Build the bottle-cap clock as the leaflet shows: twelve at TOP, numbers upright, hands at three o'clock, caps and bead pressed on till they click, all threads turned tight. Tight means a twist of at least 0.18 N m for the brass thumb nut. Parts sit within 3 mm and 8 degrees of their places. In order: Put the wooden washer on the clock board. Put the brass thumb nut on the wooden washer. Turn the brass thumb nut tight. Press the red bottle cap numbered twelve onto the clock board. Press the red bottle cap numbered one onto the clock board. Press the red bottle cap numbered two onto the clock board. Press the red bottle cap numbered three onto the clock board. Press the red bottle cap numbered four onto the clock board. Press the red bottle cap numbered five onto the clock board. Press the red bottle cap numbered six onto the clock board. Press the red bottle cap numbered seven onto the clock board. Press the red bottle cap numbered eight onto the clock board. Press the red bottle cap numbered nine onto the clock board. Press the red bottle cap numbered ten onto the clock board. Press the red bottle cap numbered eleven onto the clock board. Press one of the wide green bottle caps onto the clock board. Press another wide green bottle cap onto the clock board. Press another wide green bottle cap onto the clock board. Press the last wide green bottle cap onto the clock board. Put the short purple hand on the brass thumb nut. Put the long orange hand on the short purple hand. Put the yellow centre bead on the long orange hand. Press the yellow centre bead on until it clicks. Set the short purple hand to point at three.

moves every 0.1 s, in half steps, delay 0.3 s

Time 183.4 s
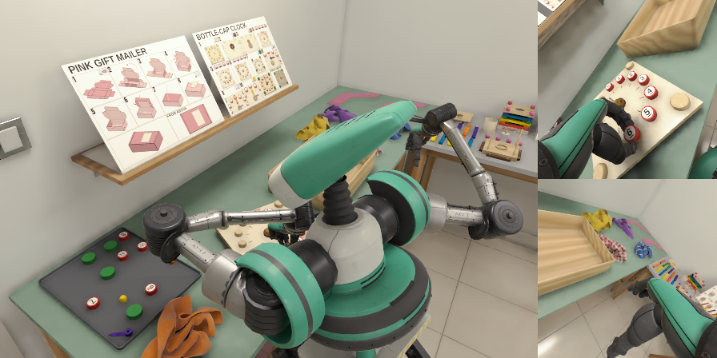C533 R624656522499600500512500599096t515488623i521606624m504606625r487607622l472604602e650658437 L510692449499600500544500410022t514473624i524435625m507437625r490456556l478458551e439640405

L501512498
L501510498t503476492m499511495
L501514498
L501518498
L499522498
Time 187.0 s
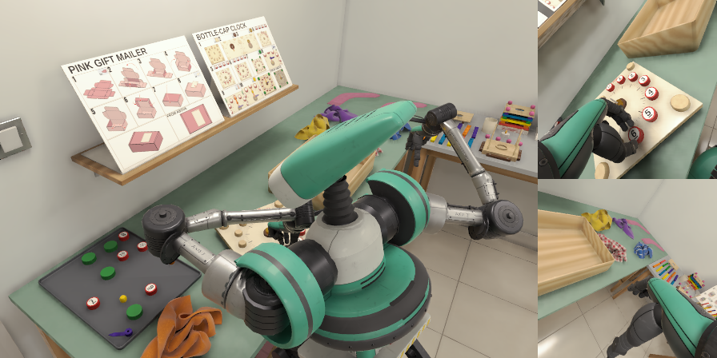C533 R624656522499600500512500599096t515488623i521606624m504606625r487607622l472604602e650658437 L510690449500600499544499410018t515470624i524437625m506438625r490460566l479461559e439640404

Lr500501500
Lt500500502m500501501r500500501l500500501
Lt501493498i499503499m500504499r500500499l500499500
Lt500499500i500501500m500501500r500499500l500500501
L500504500i500499500m500499500
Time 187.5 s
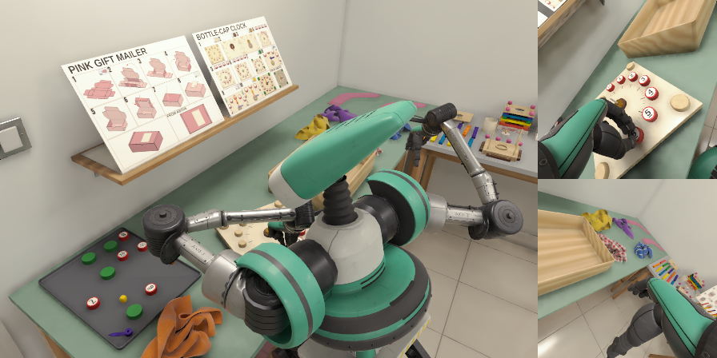C533 R624656522499600500512500599096t515488623i521606624m504606625r487607622l472604602e650658437 L510690449500600499544499410008t515465624i524442625m506442625r490460566l479461559e439640404

L500508500r500500501
L500510500i500499500
L501512498
L501516498
L501520498i501499501
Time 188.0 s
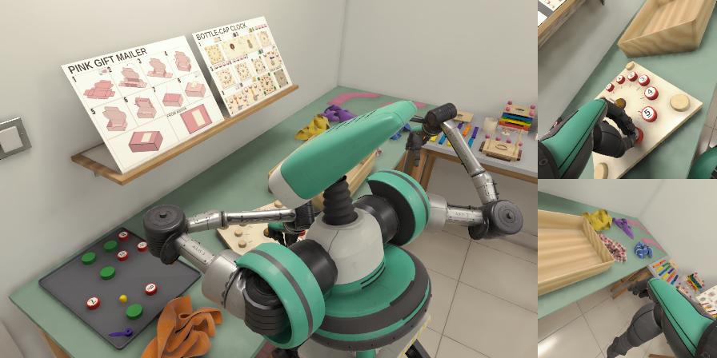C533 R624656522499600500512500599096t515488623i521606624m504606625r487607622l472604602e650658437 L510690449500600500544500410006t515464624i523444625m506443625r490460566l479461560e439641405

L501524498
L500500500
Li501498501
hold
Li500499500
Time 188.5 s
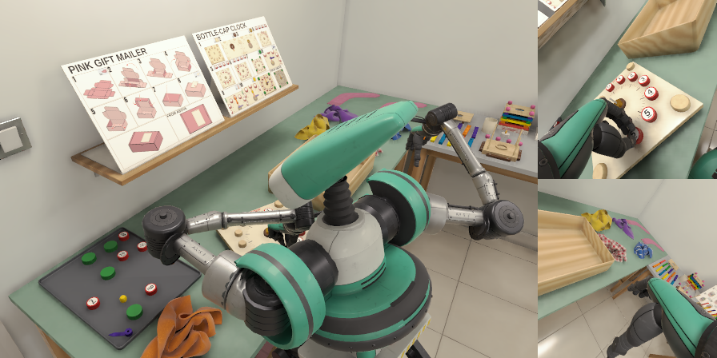C533 R624656522499600500512500599096t515488623i521606624m504606625r487607622l472604602e650658437 L510691449500600500544500410005t515464624i523444625m506443625r490460566l479461560e439641404

hold
hold
L501490498t500504500i500494500m500495500
L499480498t500510500i500487500m500490500
L483468501500496500500t500514500i500485500m500486500
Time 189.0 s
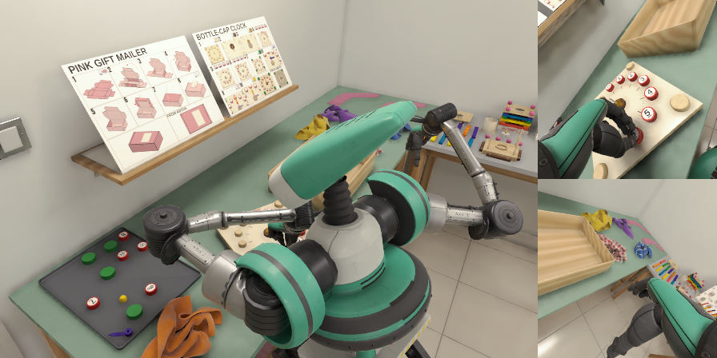C533 R624656522499600500512500599096t515488623i521606624m504606625r487607622l472604602e650658437 L510691449500600500544500410007t515464624i524442625m506443625r490460566l479461560e439641405

L461462505500490500500i500490500
L433468508500482500500i500496500
L411480512500478500500
L392492513500476500500e457498417
L382500514500476500500
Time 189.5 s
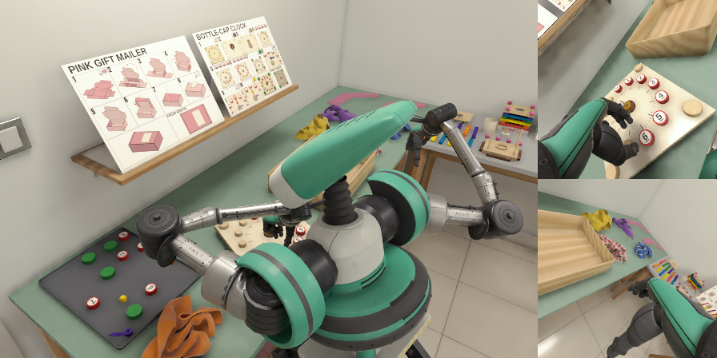C533 R624656522499600500512500599096t515488623i521606624m504606625r487607622l472604602e650658437 L504684450500600499549499413035t515478624i524427625m506428625r490460566l479461560e437639402

L376504510500476500500
L377506508500476500500
L376506506501476502500
L374508504501476502500e489504428
L376508498502476501500e494502434
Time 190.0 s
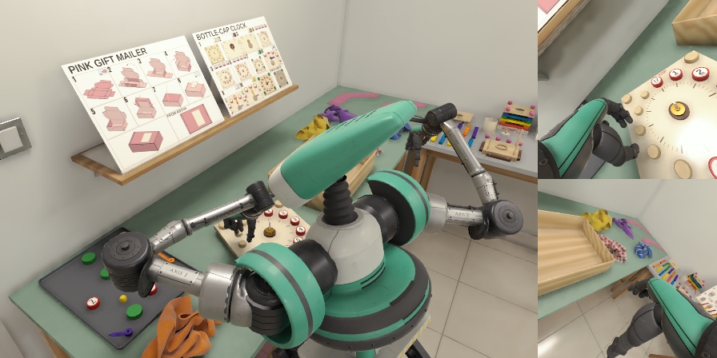C533 R624656522499600500512500599096t515488623i521606624m504606625r487607622l472604602e650658437 L470683452501600499568499427037t515479624i524427625m506427625r490460566l479461560e426641376

L377506494502476501500e497504439
L377506486500474500500e499506446
L377504477499474502500e501504446
L379506465501476502500e504506443
L383506458501476502500e506504443
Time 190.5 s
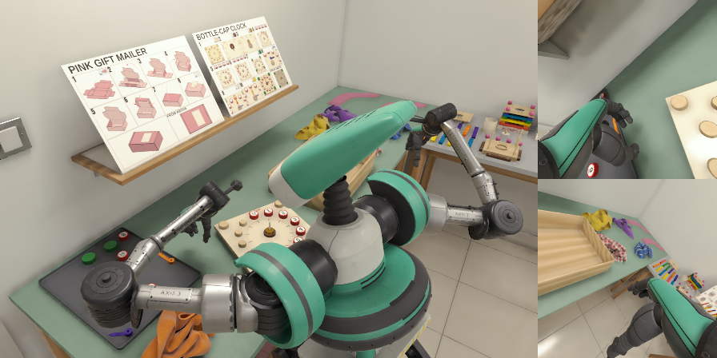C533 R624656522499600500512500599096t515488623i521606624m504606625r487607622l472604602e650658437 L440685451501600499582499442037t515479624i524427625m506427625r490460566l479461560e424642361

L389508445500476500500e508504442
L394506434500476500500e512504443
L404504422501476502500e516504436
L410504414501476502500e520502437
L418508408500474500500e523502436
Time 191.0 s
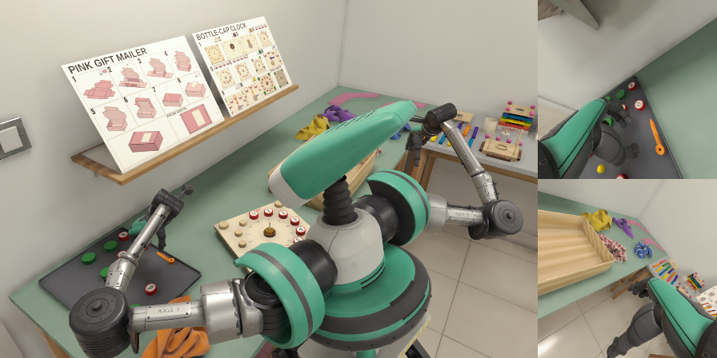C533 R624656522499600500512500599096t515488623i521606624m504606625r487607622l472604602e650658437 L408687439501600499592499462037t515479624i524427625m506427625r490460566l479461560e425643347

L425508406500476500500
L435516408500476500500
L445518418499476502500
L460522435499476502500
L475522455500478500500
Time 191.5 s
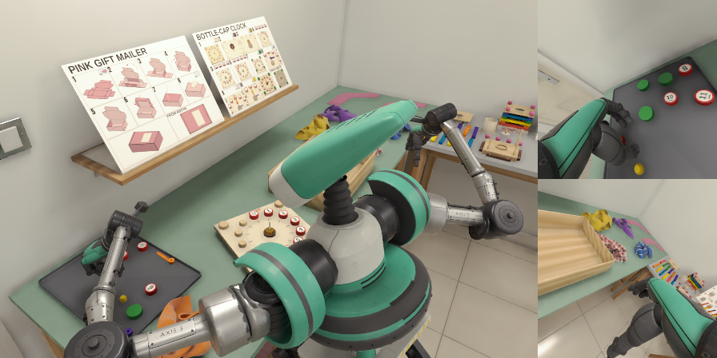C533 R624656522499600500512500599096t515488623i521606624m504606625r487607622l472604602e650657436 L386689414500600499599499484037t515479624i524427625m506427625r490460566l479461560e431644330

L486522477500482500500
L494518492500488500500
L499510498500494500500
L500504500
hold
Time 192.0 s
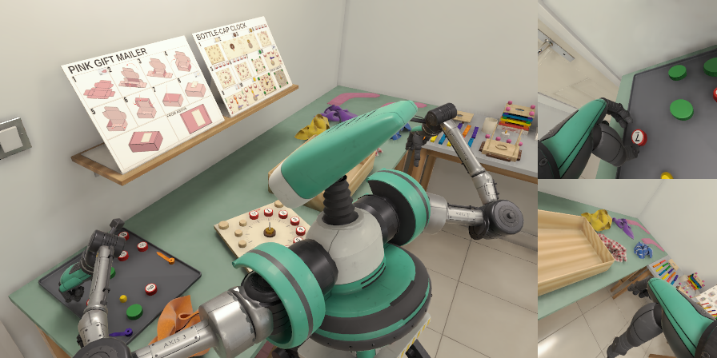C533 R624656522499600500512500599096t515488623i521606624m504606625r487607622l472604602e650657436 L378695401500600500600500503037t515479624i524427625m506427625r490460566l479461560e434645323

hold
hold
L504510501500498500500
L508518502
L506522502
L502520501
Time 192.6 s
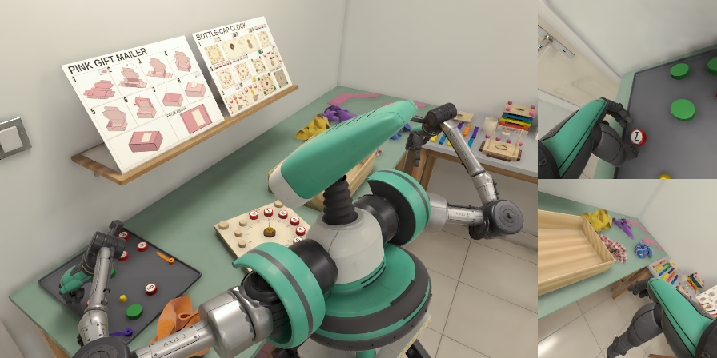C533 R624656522499600500512500599096t515488623i521606624m504606625r487607622l472604602e650657436 L378696401500600500600500504037t515479624i524427625m506427625r490460566l479461560e434645323

L500516500
L500512500
hold
hold
hold
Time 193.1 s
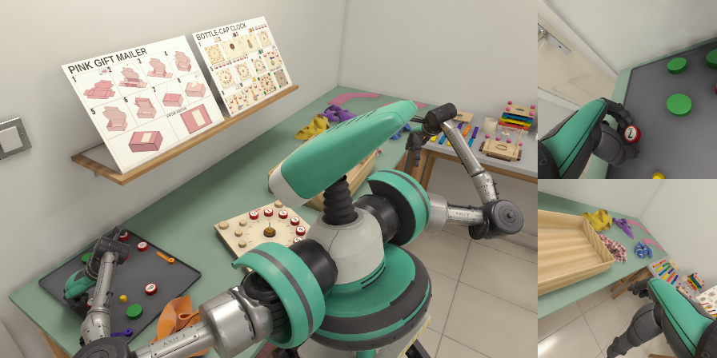C533 R624656522499600500512500599096t515488623i521606624m504606625r487607622l472604602e650657436 L379701401500600500600500505037t515479624i524427625m506427625r490460566l479461560e434646324

Lt500495500i500505500m500504500
hold
Lt500495500i500505500m500504500
Lt500496500i500505500m500504500
Lt500496500i500505500m500504500
Lt500501500i499500500m500505500
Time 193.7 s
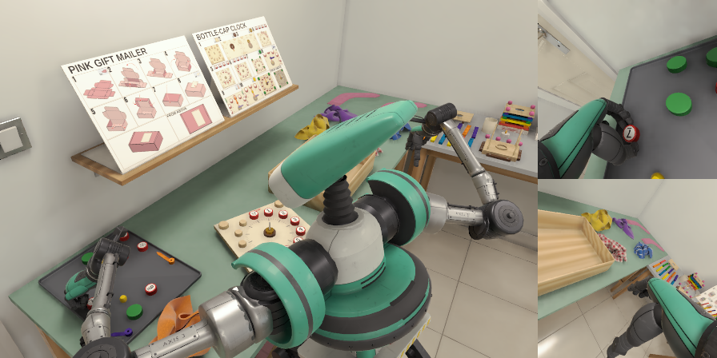C533 R624656522499600500512500599096t515488623i521606624m504606625r487607622l472604602e650657436 L379702401500600500600500505030t515475624i524431625m506430625r490460566l479461560e434646324

Lt501494499i499503499m500501500l500500499
Lt502484496i499508498m500505498r500500497l500500498
Lt502479494i499510497m500506497l501500497
Lt501481494r500500497
L500494500i498511497m499508497r500500497l501499497
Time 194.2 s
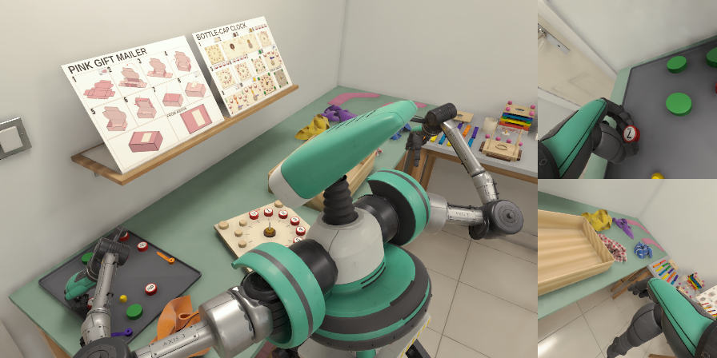C533 R624656522499600500512500599096t515488623i521606624m504606625r487607622l472604602e650657436 L379702401500600500600500505025t515474625i524433626m506434626r490460566l479461560e434646324

L500484500m499509497r500500497
L506470502500508500500r500500497l500500498
L517456505500522500500r500500497l500500498
L540450513500540500500
L562456522500560500500t502482495r500499497l500499498
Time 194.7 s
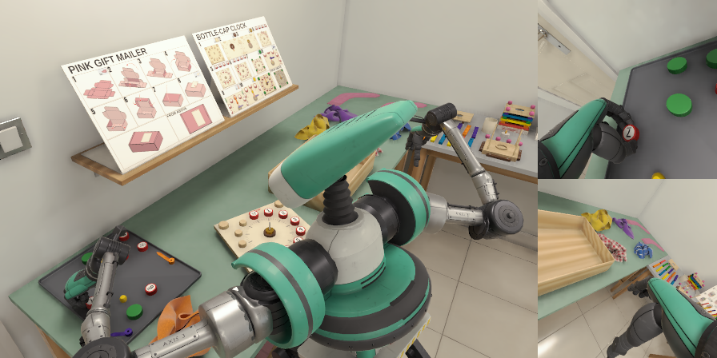C533 R624656522499600500512500599096t515488623i521606624m504606625r487607622l472604602e650657436 L379700401500600500600500505023t514472624i524434625m506434625r490460561l479460556e434646323

L579464529502570501500
L589474532502574501500t503479494i499512497m500509497l500499498
L591482530501574498500t503477493i498513497m500510496r499499499
L591486530501574498500t503474491i498514496m500512495l500499499
L591486532502574499500t503475491r499499499
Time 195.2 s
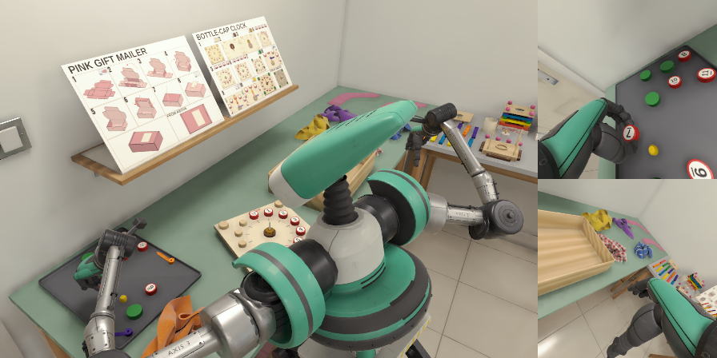C533 R624656522499600500512500599096t515488623i521606624m504606625r487607622l472604602e650657436 L391689406499600499593500465023t514472624i524434625m506434625r490459557l479460553e439644316

L591488532502574499500r500498499
L591488532501576498500
L591488532501576498500
L591490532501574498500
L591494530501574498500
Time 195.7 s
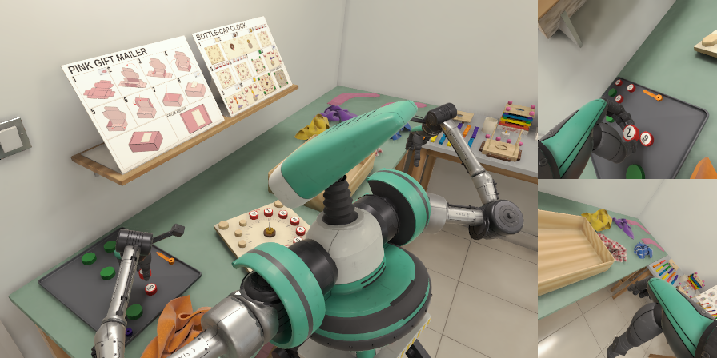C533 R624656522499600500512500599096t515488623i521606624m504606625r487607622l472604602e650657436 L415685415499600499550500413022t515472624i524434626m506434625r490458556l478458551e442643312

L591498530501574496500
L591500532501574496500e463500550
L591500532501574498500e462496562
L591498532501574498500e460494574
L591500530501574498500
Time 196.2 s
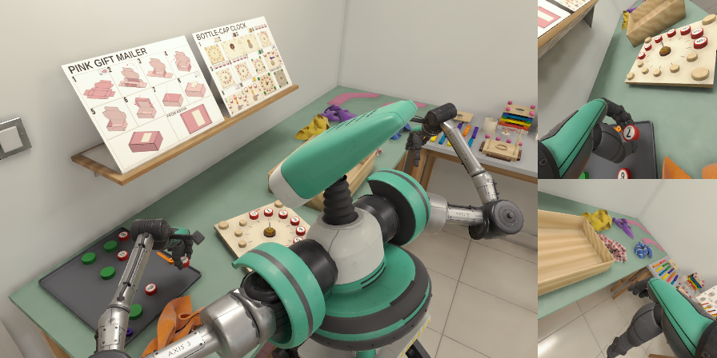C533 R624656522499600500512500599096t515488623i521606624m504606625r487607622l472604602e650657436 L439684424499600499484499401022t515471624i524434626m506434625r490457556l478458551e437643318

L589500530501574498500
L591498530499574498500
L589498532501574498500
L589500532501574498500e488500623
L589502532500572500500e499498629
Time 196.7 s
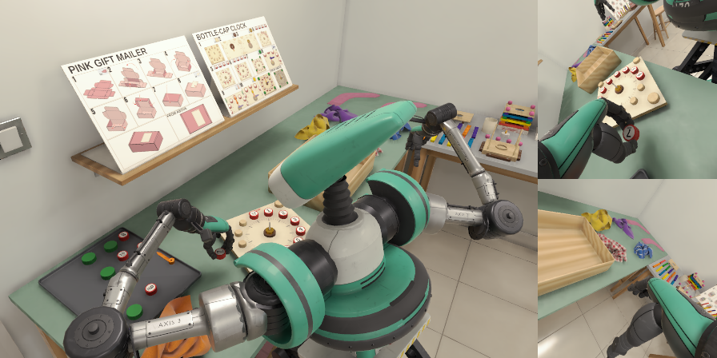C533 R624656522499600500512500599096t515488623i521606624m504606625r487607622l472604602e650658437 L463684433499600500425499434022t515471624i524434626m506434625r490457556l478458551e427643339

L585506531500572500500e512504632
L580514527501572498500e524512627
L565518521501568498500e531512611
L544520515500558500500e530512585
L523518507500546500500e523510557
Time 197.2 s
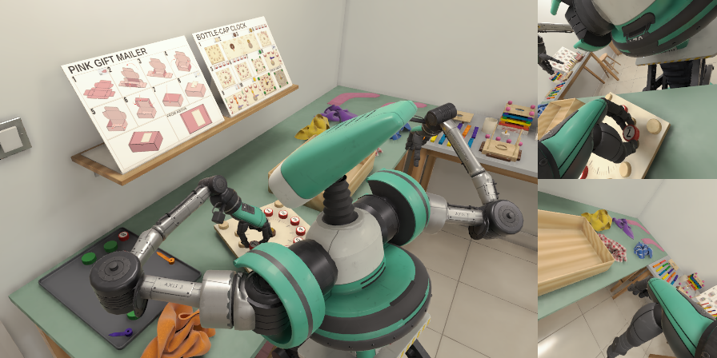C533 R624656522499600500512500599096t515488623i521606624m504606625r487607622l472604602e650658437 L487684442500600499400500497022t515471624i524434626m506434625r490457556l478458551e425643373

L510514503502530499500
L502510501502516499500
L500506500500506500500
hold
hold
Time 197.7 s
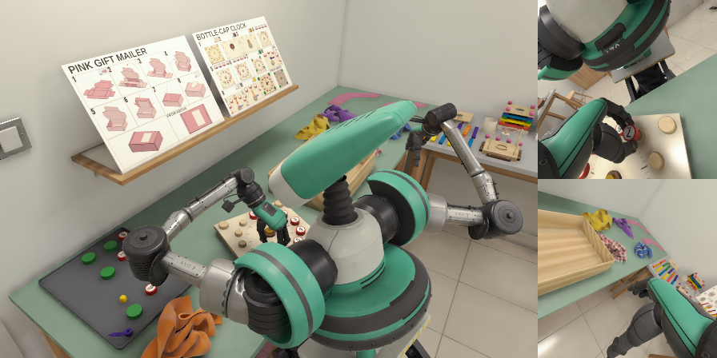C533 R624656522499600500512500599096t515488623i521606624m504606625r487607622l472604602e650658437 L498689446500600500411500545022t515471624i524434626m506434625r490457556l478458551e432646393

hold
L499502498
L499506498i497515495
L499510498
L499510498502500501500
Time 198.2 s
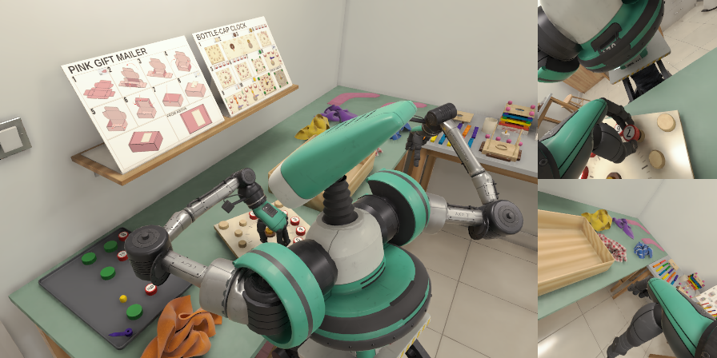C533 R624656522499600500512500599096t515488623i521606624m504606625r487607622l472604602e650658437 L498690446500600500412500547022t515471624i524434626m506434625r490457556l478458551e432647394

L499510498
L499510498
L501510498
L500512500
L500512500
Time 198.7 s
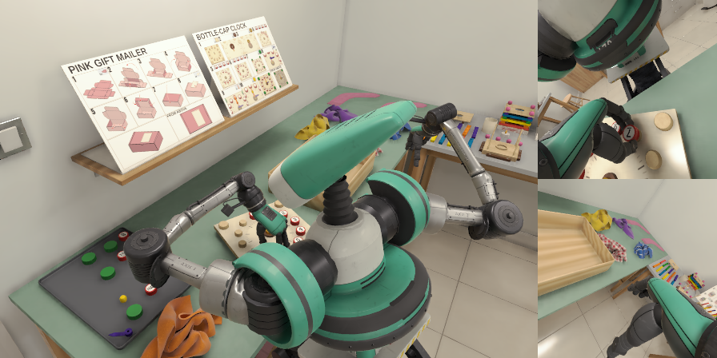C533 R624656522499600500512500599096t515488623i521606624m504606625r487607622l472604602e650658437 L497692445500600500412500547022t515472624i524434626m506435625r490457556l478458551e432648393

L500510500
L500510500
L500512500
L500516500
L500518500
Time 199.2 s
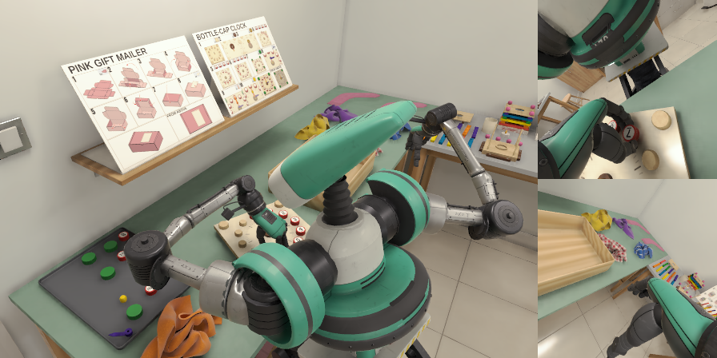C533 R624656522499600500512500599096t515488623i521606624m504606625r487607622l472604602e650658437 L497695445500600500412500547022t515472624i523434626m506435625r490457556l478458551e432649393

L500524500
L499500502
hold
hold
hold
hold
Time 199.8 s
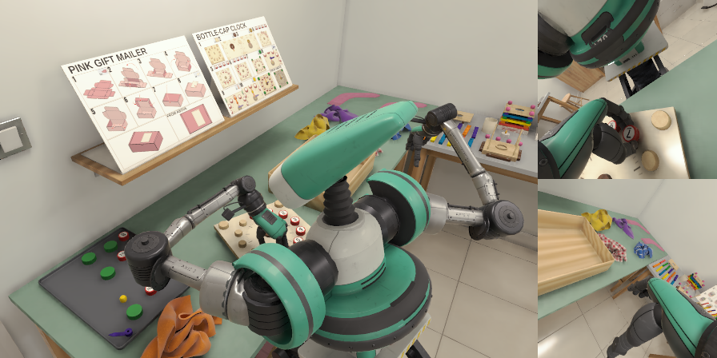C533 R624656522499600500512500599096t515488623i521606624m504606625r487607622l472604602e650658437 L497695445500600500412500547022t515472624i523435625m506435625r490457556l478458551e432650393

hold
Lt501485496i499508498m500506498
L499498502t500499500i500501500m500501500
L500490500t500501500i500499500m500499500
L498478499500498500500t500501500i500499500m500499500
L489462501500486500500t500501499i499498499m500498499
L475450501500468500500t500502499m500498499
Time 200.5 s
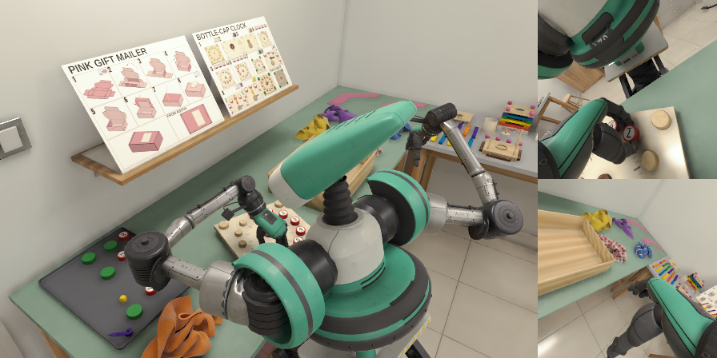C533 R624656522499600500512500599096t515488623i521606624m504606625r487607622l472604602e650658437 L497695445500600500412500547024t515473624i524434626m506435625r490457556l478458551e432650393

L446454499500450500500t500505500i500495500m500495500r500501502l500501501e473474434
L419466500498436499500r500502506l500501503e470478410
L399484502498428499500m500497501r500501504l500501503e475490399
L390496506500428500500r500503504l501501506e482496401
L388502507500428500500m500499500r500502504e490498405
